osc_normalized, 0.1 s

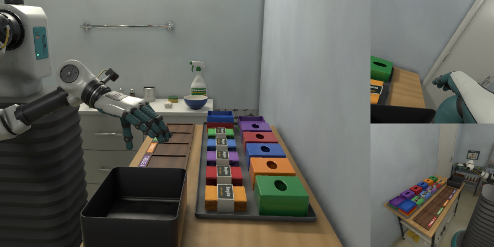R 536 -436 229, 40 -1 -91, 84 -38 38, 96, tips 15 -12 123, 21 106 124, 4 106 125, -13 107 122, -28 104 102. Base. Camera 708 -1184 486, -11 96 -28, 99 11 -1

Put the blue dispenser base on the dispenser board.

[0.012, 0.022, -0.055, 0.001, 0.046, -0.041, -1.00, 0.000, 0.000, 0.000, 0.000, 0.000, 0.000, 0.000, 0.000, 0.000, 0.000, 0.000, 0.000, 0.000, 0.000, 0.000, 0.000, 0.000, 0.000]
